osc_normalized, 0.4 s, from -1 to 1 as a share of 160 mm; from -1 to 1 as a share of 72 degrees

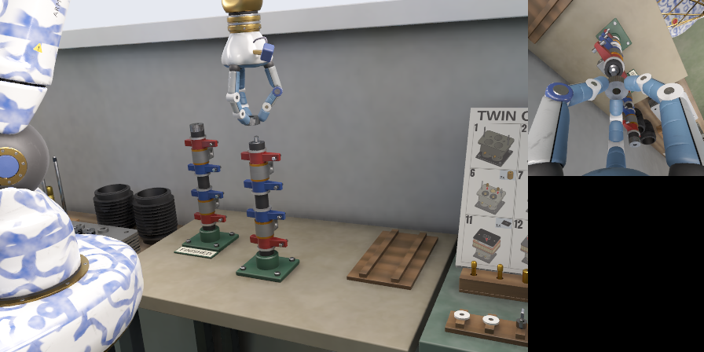R 506 2 1094, -1 0 -100, -64 77 1, 22, tips 0 -19 146, 17 10 146, -17 10 146. Base. Camera -173 -727 1268, 66 69 -28, 70 -71 -9

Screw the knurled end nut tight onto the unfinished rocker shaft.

[0.007, -0.011, 0.000, -0.003, -0.006, 0.004, 0.89, 0.000, 0.000, 0.000, 0.000, 0.000, 0.000, 0.000, 0.000, 0.000, 0.000, 0.000, 0.000]
